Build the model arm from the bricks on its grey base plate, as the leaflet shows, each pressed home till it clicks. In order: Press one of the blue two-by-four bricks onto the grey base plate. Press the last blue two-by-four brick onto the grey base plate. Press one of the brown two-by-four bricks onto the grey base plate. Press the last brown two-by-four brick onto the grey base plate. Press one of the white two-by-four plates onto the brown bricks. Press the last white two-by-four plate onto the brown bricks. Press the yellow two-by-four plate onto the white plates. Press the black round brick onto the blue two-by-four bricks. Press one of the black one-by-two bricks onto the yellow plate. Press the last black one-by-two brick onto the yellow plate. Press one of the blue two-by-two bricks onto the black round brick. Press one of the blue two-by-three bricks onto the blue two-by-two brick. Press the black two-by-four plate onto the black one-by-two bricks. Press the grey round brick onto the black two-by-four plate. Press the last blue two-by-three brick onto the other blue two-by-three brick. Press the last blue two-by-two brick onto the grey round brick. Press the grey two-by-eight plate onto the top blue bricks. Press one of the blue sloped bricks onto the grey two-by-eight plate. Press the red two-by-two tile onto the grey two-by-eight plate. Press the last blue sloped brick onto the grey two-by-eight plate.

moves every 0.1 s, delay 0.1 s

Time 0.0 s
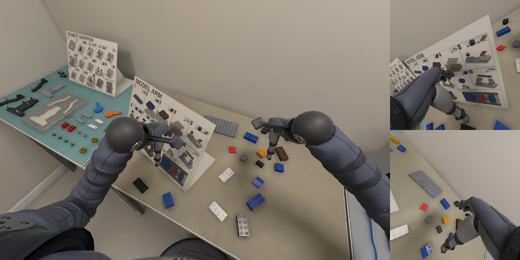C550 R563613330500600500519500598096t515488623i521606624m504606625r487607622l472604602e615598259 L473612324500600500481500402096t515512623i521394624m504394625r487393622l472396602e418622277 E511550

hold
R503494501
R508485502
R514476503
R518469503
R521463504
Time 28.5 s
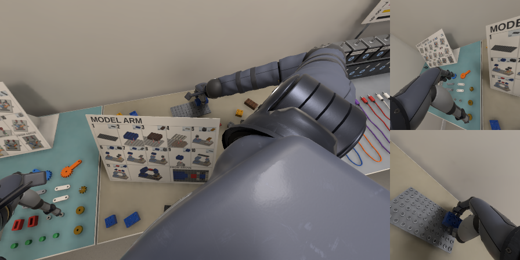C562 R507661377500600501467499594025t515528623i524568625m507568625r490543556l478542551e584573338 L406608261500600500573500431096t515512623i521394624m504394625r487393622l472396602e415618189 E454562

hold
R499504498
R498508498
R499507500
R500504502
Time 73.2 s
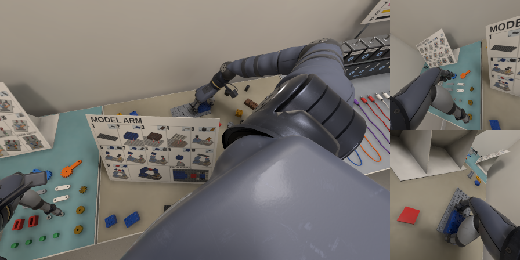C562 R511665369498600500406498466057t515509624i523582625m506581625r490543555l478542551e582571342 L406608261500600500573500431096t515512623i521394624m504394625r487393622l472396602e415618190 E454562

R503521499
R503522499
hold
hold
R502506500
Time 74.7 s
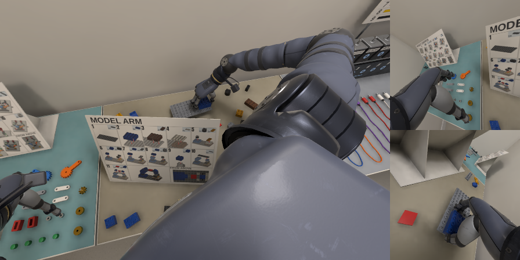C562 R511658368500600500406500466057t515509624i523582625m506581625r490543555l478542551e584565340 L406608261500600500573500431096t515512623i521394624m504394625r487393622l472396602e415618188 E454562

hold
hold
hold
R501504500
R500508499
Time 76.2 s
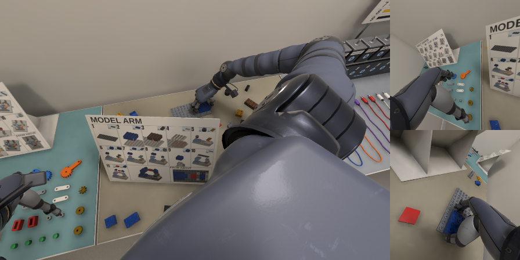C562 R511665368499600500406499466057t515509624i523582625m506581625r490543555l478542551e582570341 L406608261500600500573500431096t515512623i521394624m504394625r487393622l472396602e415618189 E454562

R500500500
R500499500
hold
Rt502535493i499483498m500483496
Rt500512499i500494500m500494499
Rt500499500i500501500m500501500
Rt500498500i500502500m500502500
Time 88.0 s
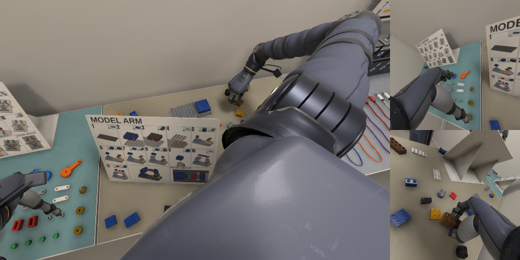C562 R548654373501600500424500435026t515525624i524566625m507566625r490541556l478542551e589555339 L406608261500600500573500431096t515512623i521394624m504394625r487393622l472396602e415618189 E454562

R447500491500507501500
R447500490500508500500e493511504
R447499490500508500500
R448498490501508501500
R448500489500509501500
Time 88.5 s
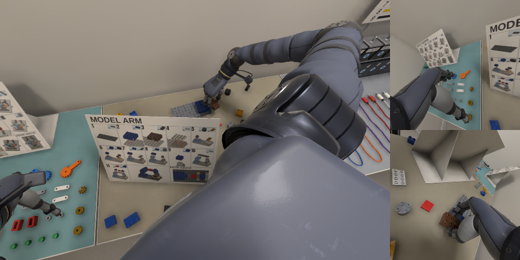C562 R519654368500600500416500446026t515525624i524565625m507566625r490543556l478542551e586561341 L406608261500600500573500431096t515512623i521394624m504394625r487393622l472396602e415618189 E454562

R448499489500509500500
R448499490500509500500
R448500490500509501500
R448501490500509501500
R453503491500509500500
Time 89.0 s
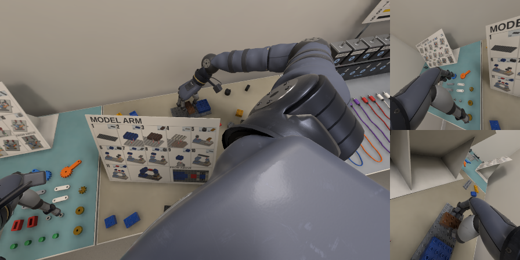C562 R490654362500600499408500461026t515525624i524565625m507566625r490543556l478542551e577572343 L406608261500600500573500431096t515512623i521394624m504394625r487393622l472396602e415618189 E454562

R462508492500507500500
R478515495501504500500
R493519498t503524493
R500513500
hold
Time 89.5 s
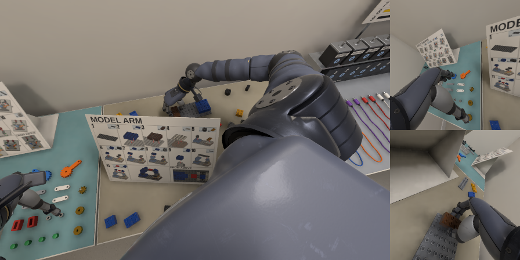C562 R477661359500600500405500469026t515525624i524565625m507566625r490543556l478542551e567582345 L406608261500600500573500431096t515512623i521394624m504394625r487393622l472396602e415618189 E454562

hold
hold
R499501500
R499503501
R499503501
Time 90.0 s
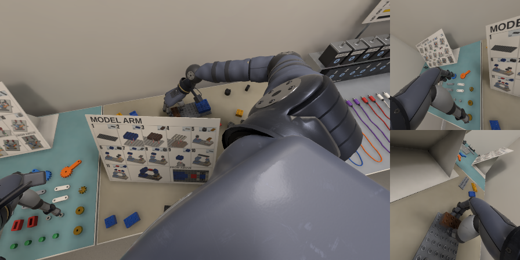C562 R476662360500600500405500469026t515525624i524566625m507566625r490543556l478542551e566583344 L406608261500600500573500431096t515512623i521394624m504394625r487393622l472396602e415618189 E454562

R499502501
R499502500e498498501
R499502500
R499502500
R500502500
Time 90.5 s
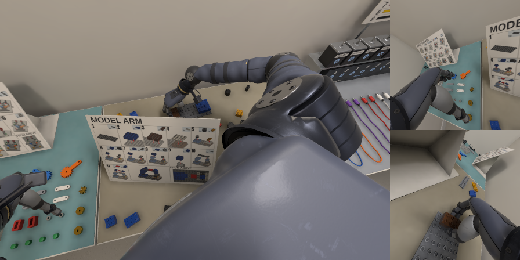C562 R476664360500600500405500469026t515525624i524566625m507566625r490543556l478542551e565583345 L406609261500600500573500431096t515512623i521394624m504394625r487393622l472396602e415618189 E454562

hold
hold
R501504500t505534487i497482494m499484493
R502508500t505539483i496479493m498481492
R502511500t505541482i496478492m498480491
R503515500
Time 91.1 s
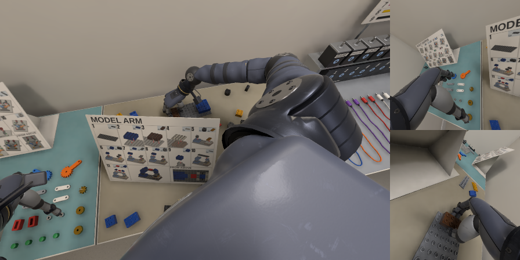C562 R476664360500600500405500469025t515526624i523565625m506566625r490543556l478542551e565584345 L406608261500600500573500431096t515512623i521394624m504394625r487393622l472396602e415618189 E454562

R503517501t505540482
R503517501
hold
R503517501
hold
hold
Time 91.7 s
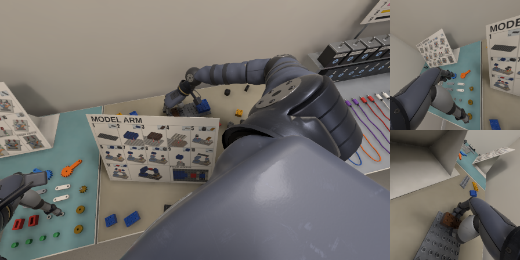C562 R475665361500600501405500469025t514526623i522565625m505566625r490543556l478542551e564585346 L406609261500600500573500431096t515512623i521394624m504394625r487393622l472396602e415618190 E454562

R502512501
R501506501
R501503501
R500500501t504531488i499483494m500485494
R500499501t501511498i500494499m500495499
R500499501t500499500i500501500m500501500
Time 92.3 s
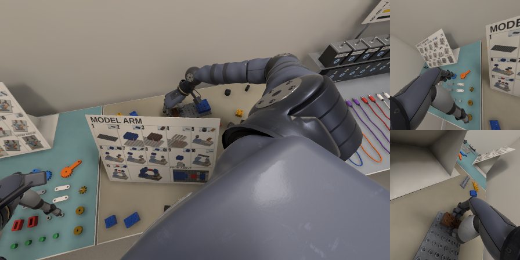C562 R476664360500600500405500469025t514526624i522565625m505566625r490543556l478542551e565584344 L406608261500600500573500431096t515512623i521394624m504394625r487393622l472396602e415618189 E454562

Rt500498500i499502500m500502500
Rt500498500i499503500m500503500
Rt500497500i500504500m500504500
Rt501493500i501507500m500508500r500498504l501498502
Rt501495500m501505500l500499503
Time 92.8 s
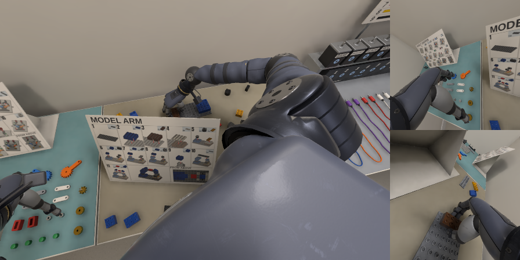C562 R476664360500600500405500469032t514522624i522569626m505570625r490543556l478542551e565584344 L406608261500600500573500431096t515512623i521394624m504394625r487393622l472396602e415618189 E454562

Rt501498500m501503500r500498507l501498506
R500498500r500500504
R500488500r500500502l500500502
R501478499t500497500i501504500m500504500r500500502l500500502
R508475496500496500500t500488500i501513500m500513500
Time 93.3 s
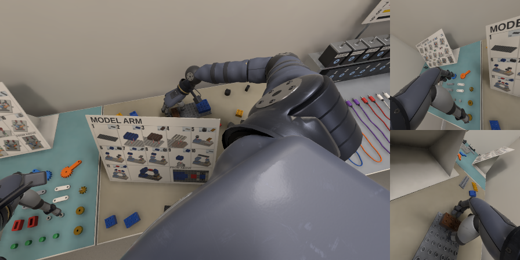C562 R476662360500600500405500469042t515518624i523575626m506575625r490541563l479540557e566583344 L406608261500600500573500431096t515512623i521394624m504394625r487393622l472396602e415618189 E454562

R517477493500490500500t500483500i500517500m500517500
R525488490499486500500r500500502l500500501
R531500488499483500500l500500501
R533506487499482500500
R534506486500482500500
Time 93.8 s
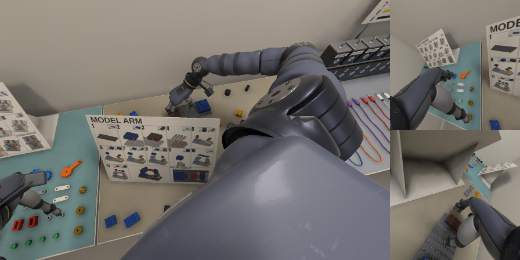C562 R486654356500600500413500451076t515501624i523592626m506592625r490541565l478539559e573576344 L406608261500600500573500431096t515512623i521394624m504394625r487393622l472396602e415618189 E454562

R536505483500482500500
R537505481499482500500
R539504480499482500500
R540503479500482500500
R540503479500482499500
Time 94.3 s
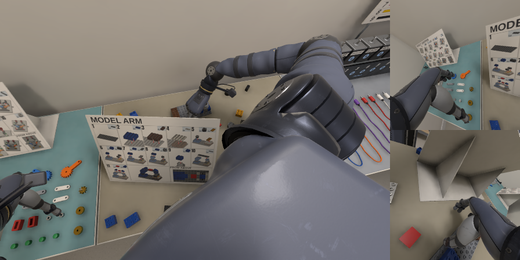C562 R506657346499600500435499424077t515500624i523593626m506593625r490541566l478539559e582568342 L406608261500600500573500431096t515512623i521394624m504394625r487393622l472396602e415618189 E454562

R541503477500482499500
R542502475500482500500
R541501474499482500500
R539501474499481499500
R538501473500481499500
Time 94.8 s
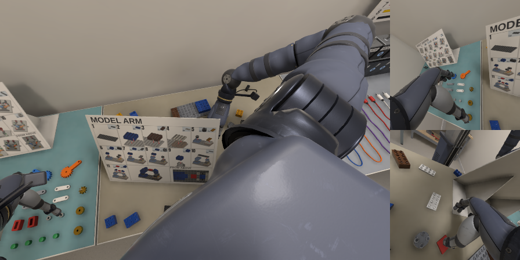C562 R529658334499600500464500407077t515500624i523593626m506593625r490541566l478539559e589556339 L406608261500600500573500431096t515512623i521394624m504394625r487393622l472396602e415618189 E454562

R535500473500482500500
R533499472500482500500
R531499471500482499500
R529499471500482499500
R527499471499482500500
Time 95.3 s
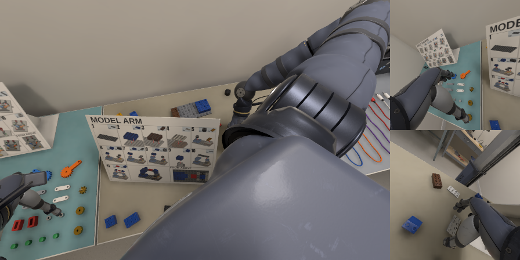C562 R548658318500600500499500400077t515500624i523593626m506593625r490541566l478539559e591546338 L406608261500600500573500431096t515512623i521394624m504394625r487393622l472396602e415618189 E454562

R526498470499482500500
R525498470500482499500
R523498469500482499500
R522498469500483500500
R522499469500483500500
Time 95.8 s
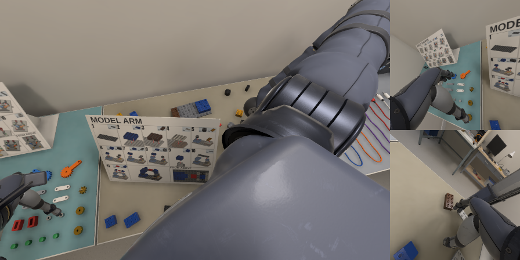C562 R562657302500600500533500406077t515500624i523593626m506593625r490541566l478539559e591543338 L406608261500600500573500431096t515512623i521394624m504394625r487393622l472396602e415618189 E454562

R520500472500484499500
R517501476500486499500
R513504481500489500500
R510505486500492500500
R505504493500495500500
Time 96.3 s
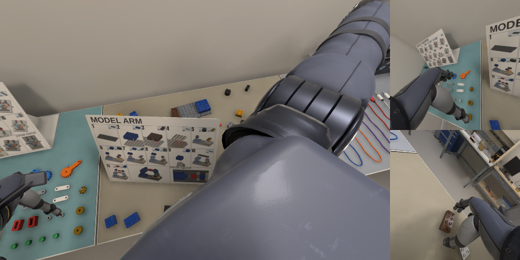C562 R573657288500600500558500418077t515500624i523593626m506593625r490541566l478539559e591548337 L406608261500600500573500431096t515512623i521394624m504394625r487393622l472396602e415618189 E454562

R502501498
hold
hold
R500505500
R500511500499501499500
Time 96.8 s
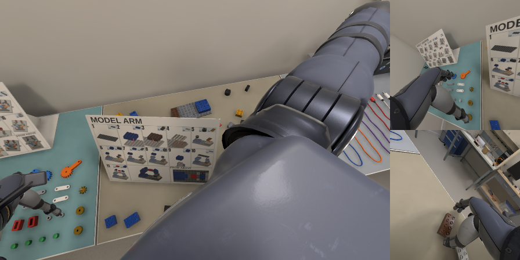C562 R574658286500600500561500421077t515500624i523593626m506593625r490541566l478539559e592550337 L406609261500600500573500431096t515512623i521394624m504394625r487393622l472396602e415618189 E454562

R500514500
R500514501500500500500
R500511500
R500508500
hold
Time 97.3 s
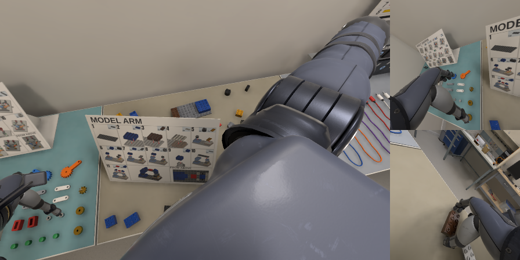C562 R574665286501600499561499421077t515500624i523593626m506593625r490541566l478539559e592556336 L406608261500600500573500431096t515512623i521394624m504394625r487393622l472396602e415618189 E454562

hold
Rt500506500i500497500m500496500
Rt500507500i500496500m500495500
Rt500507500m500495500
Rt500506500i500496500m500495500
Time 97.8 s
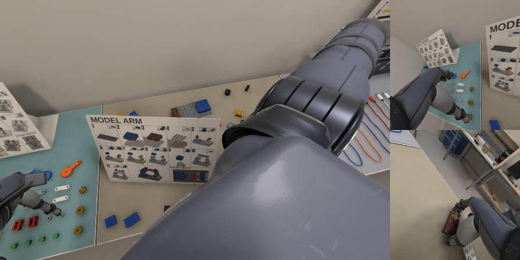C562 R574666286501600500561499421068t515506624i523590626m506589625r490541566l478539559e592557336 L406609261500600500573500431096t515512623i521394624m504394625r487393622l472396602e415618189 E454562

Rt500506500i500496500m500495500
Rt500505500i500496500m500495500
Rt500500501i500496500m501500500
Rt500501500i500501500
Rt500511500i500497500m500496500r500500499l501500499
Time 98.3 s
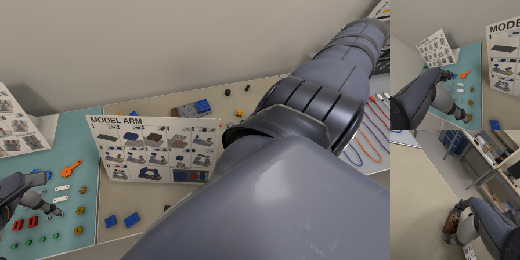C562 R574666286501600500561499421061t515509625i523585626m506586625r490541566l478539559e592557336 L406609261500600500573500431096t515512623i521394624m504394625r487393622l472396602e415618189 E454562

Rt501521498i500493500m500490499r500500497l501500497
Rt502526496i499488499m499487498
Ri499488499m500487497r500500497
Ri499487499m500486497r500500497l500500498
Rt501524496l500500498
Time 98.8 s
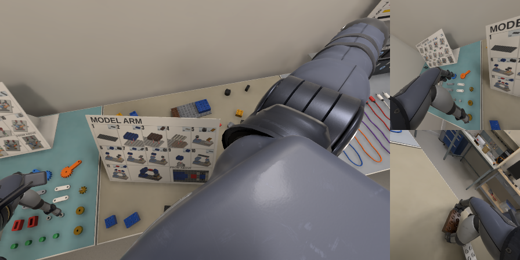C562 R574666286501600500561499421058t516512624i523585625m506585625r491541562l479539556e592557336 L406609261500600500573500431096t515512623i521394624m504394625r487393622l472396602e415618189 E454562

Rr499500497l500501498
R500498500
R500489500t501525496r500501497l500501498
R499478501500501500500
R494476507500505500500
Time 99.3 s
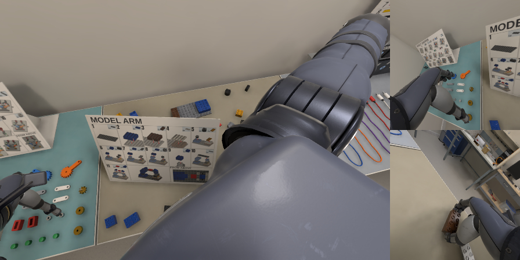C562 R574662286501600500561499421058t515512625i523585625m507585625r490541558l478541553e592555336 L406608261500600500573500431096t515512623i521394624m504394625r487393622l472396602e415618189 E454562

R488479515500510500500r500501498l500501498
R482487523500514500500
R478496529500517500500
R477500531500518500500e503494497
R477501530500518501500e503497497
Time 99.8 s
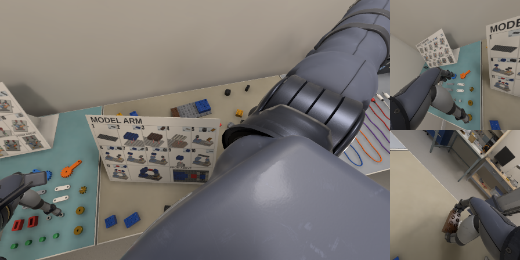C562 R566655297501600500540499408058t515512625i523585625m507585625r490542556l478542551e591542338 L406609261500600500573500431096t515512623i521394624m504394625r487393622l472396602e415618189 E454562

R477501530500518501500
R477500529500519500500
R475500529500519500500
R475500529500518500500
R475499528500518501500
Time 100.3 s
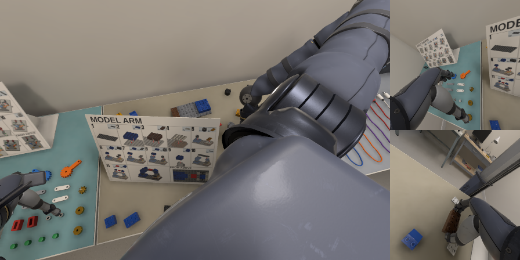C562 R552655314501600499506499400058t515512625i523585625m507585625r490542556l478542551e591542337 L406608261500600500573500431096t515512623i521394624m504394625r487393622l472396602e415618189 E454562

R474498527500518501500
R472497526501518500500
R470496525501518500500
R469495525500518500500
R469495524500518500500
